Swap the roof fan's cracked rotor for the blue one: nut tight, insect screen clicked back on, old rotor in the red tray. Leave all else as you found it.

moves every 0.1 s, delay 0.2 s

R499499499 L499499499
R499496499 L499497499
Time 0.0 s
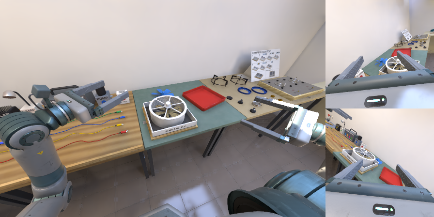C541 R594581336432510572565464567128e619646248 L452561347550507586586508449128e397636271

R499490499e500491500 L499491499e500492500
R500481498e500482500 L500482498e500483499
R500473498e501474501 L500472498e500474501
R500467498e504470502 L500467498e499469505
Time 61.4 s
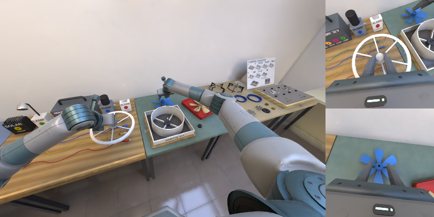C541 R503645449484580559597500526054e575586350 L431619351495578562600500509031e365597273

R499520503
R499519503
R499517502
R500511501
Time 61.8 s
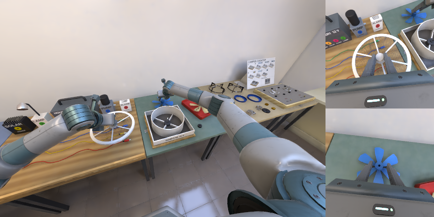C541 R503651450484580558597500526054e573589350 L431619351494578562600500509031e365597273

R500505500
hold
hold
R500498499500500500460
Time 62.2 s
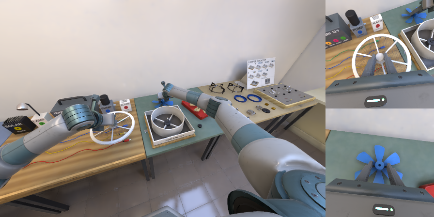C541 R503656451484580558597500526054e571591350 L431619351495578562600500509031e365597273

R500498499500500500460
R500498499500500500463
hold
hold
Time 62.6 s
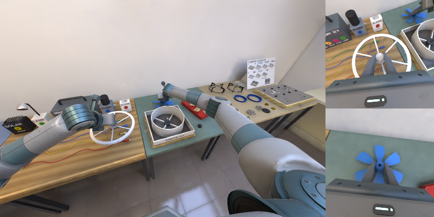C541 R503656451484580558597500526033e571591350 L431619351495578562600500509031e365597273

hold
R500488498
R500476498
R500458499
R501446499
R501438496
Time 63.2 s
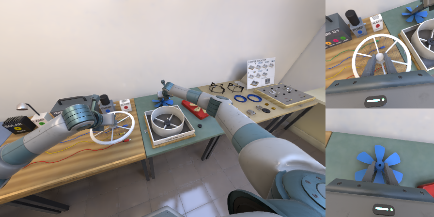C541 R502651451484580558597500526033e572590350 L431619351495578562600500509031e365597273

R501436492e508468506
R503442479
R505451465500499500500
R507467450
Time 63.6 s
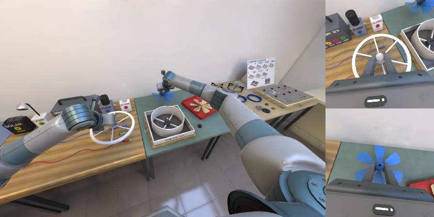C541 R502631450484580559597500526033e575581352 L431619351495578562600500509031e365597273

R508481441500498500500
R509493436500498500500
R509499434499498500500
R508500434499498500500
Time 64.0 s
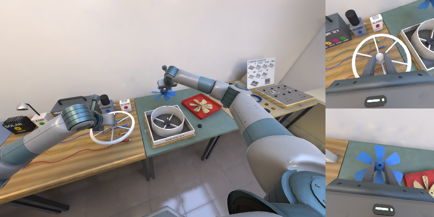C541 R505620433483579559596500527033e586575350 L431619351495578562600500509031e365597273

R508500433499498500500e529502488
R508500433499498500500e525501489
R508501433499498500500e524502489
R508501434499498500500e520503490
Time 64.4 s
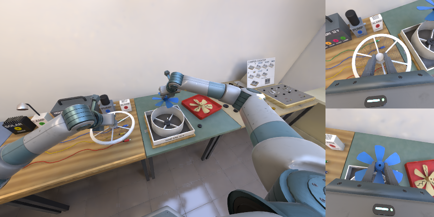C541 R507620411482579559596500530033e598577346 L431619351495578562600500509031e365597273

R508502438500498500500e516503491
R507506449500498499500
R504512461
R502518476499499500500
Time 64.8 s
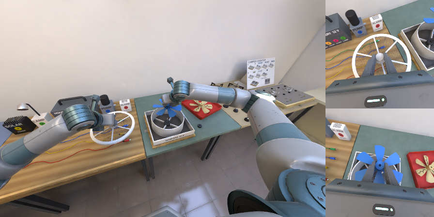C541 R510621390481579558595500532033e606577342 L431619351495578562600500509031e365597273

R501523487
R500525495
R500522498
R500515498
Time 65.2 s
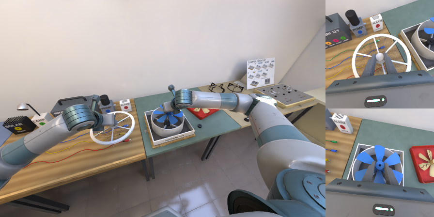C541 R511627382480579557594500533033e608581340 L431619352495578562600500509031e365597273

hold
hold
hold
hold
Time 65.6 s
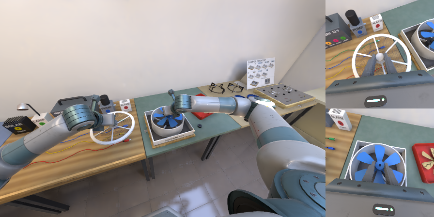C541 R511633382480579557594500533033e609584339 L431619351494578562600500509031e365597273

R500499499
R499500499
R499501499
R499503499
R500504499
R500505499
R500505498
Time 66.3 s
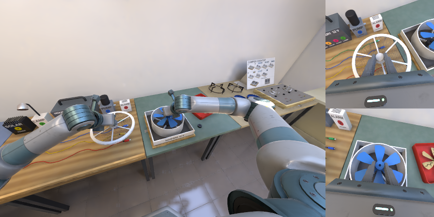C541 R511633382480579557594500533033e608585339 L431619352495578562600500509031e365597273

R500505498
R500506498
R500506499
R500505499
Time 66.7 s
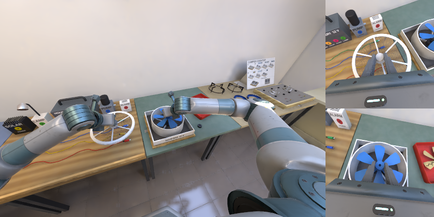C541 R511635382480579557594500533033e608586339 L431619352495578562600500509031e365597273

R500506499
R500506499
R500505499
R500505498
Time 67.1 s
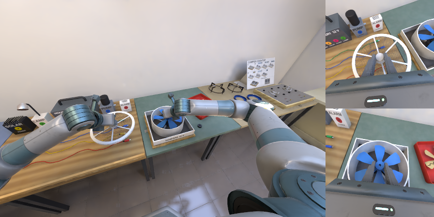C541 R511638382480579557594500533033e609587338 L431619352495578562600500509031e365597273

R500505498
R500505499
R500505499e499500501
R500505499
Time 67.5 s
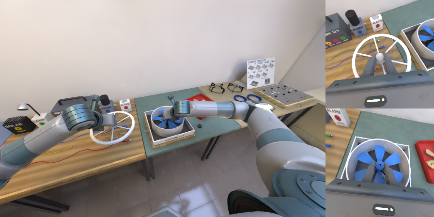C541 R511640382480579557594500533033e608588338 L431619352495578562600500509031e365597273

R500505499
R500505499
R500505499
R500505499
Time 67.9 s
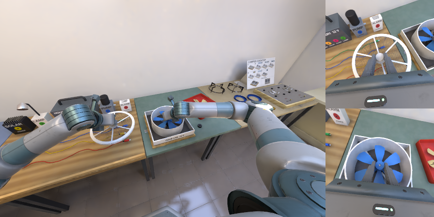C541 R511642382480579557594500533033e608588338 L431619352495578562600500509031e365597273

R500505499
R500504499
hold
hold
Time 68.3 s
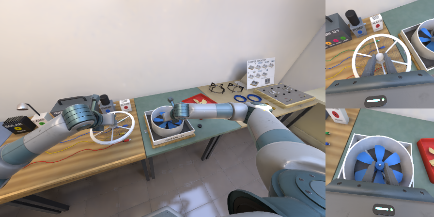C541 R511644382480579557594500533033e608590337 L431619352495578562600500509031e365597273

hold
R500499499500500500500
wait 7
R500498499500500500515
R500499499
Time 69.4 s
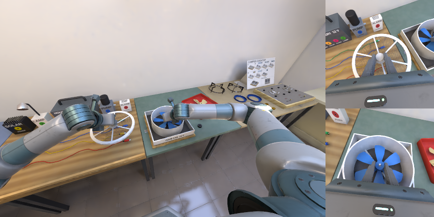C541 R511645382480579558594500533033e608590337 L431619352495578562600500509031e365597273

hold
R500493499
R500482498
R500466498498498499500
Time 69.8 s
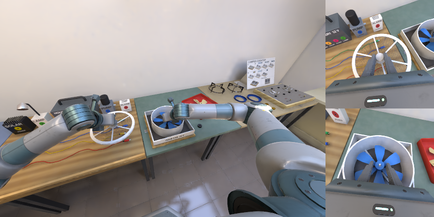C541 R511645382480579557594500533048e608590337 L431619352495578562600500509031e365597273

R501451497495495498500
R509448497492491496500
R522455496490487494500
R539471496489485492500e533465487
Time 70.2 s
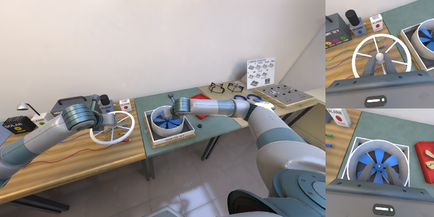C541 R511636382479581555594500535048e609585339 L431619352494578562600500509031e365597273

R554486497489483492500e541470477
R564497497489482491500
R568501497489482491500
R569502497489482491500
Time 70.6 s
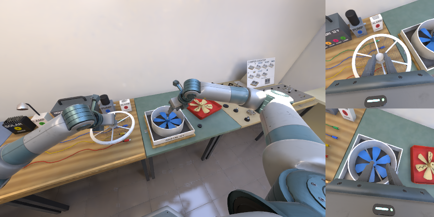C541 R522624381479588542587498550048e619573335 L431619352495578562600500509031e365597273

R569502497489481490500
R567504497489481490500
R563507497489481490500
R556516497490482490500
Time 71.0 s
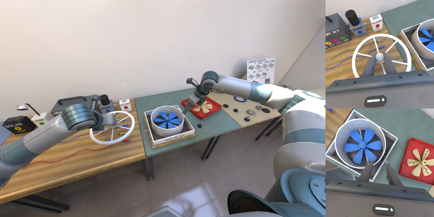C541 R545625380481595525574497568048e633567324 L431619352495578562600500509031e364597273

R547528497491482490500
R534542497492482489500
R521553497493482489500e489512511
R510553497495484490500e485515514
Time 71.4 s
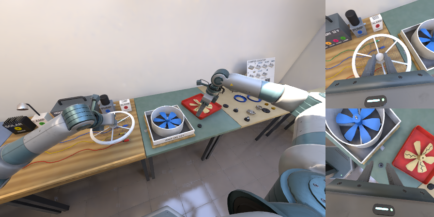C541 R565630380487599509557499582048e638566318 L430619352494578562600500509031e364597273

R504545497497488492500e486513513
R501530498499492495500e489512509
R500515498e494507505
hold
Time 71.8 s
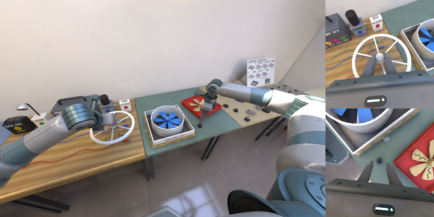C541 R571647379498600501540500592048e635571321 L430619352494578562600500509031e364597273

R500499499500500500500
hold
hold
R499499499
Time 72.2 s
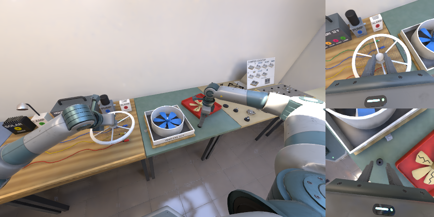C541 R571651379500600500537500593048e633572322 L430619352494578562600500509031e364597273

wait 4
R499499499
hold
hold
R499500499
R499507498
R499515498
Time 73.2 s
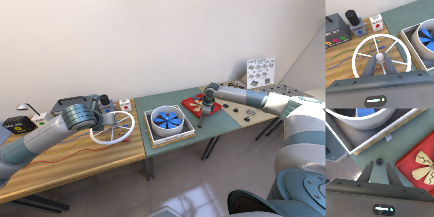C541 R571652379500600500537500593048e633572322 L431619352494578562600500509031e364597273

R499521498
R499522499
R499515499
R499507499
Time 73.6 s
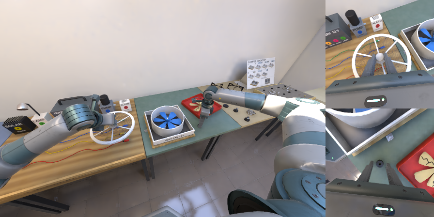C541 R571657379500600500537500593048e633574323 L431619352494578562600500509031e364597273

hold
hold
R499499499500500500460
R500499499500500500460
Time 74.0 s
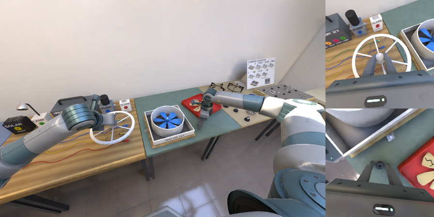C541 R570660379500600500537500593048e632576323 L431619352494578562600500509031e364597273

R500499499500500500466
hold
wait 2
R500488499501498500500
R500476499501496500500
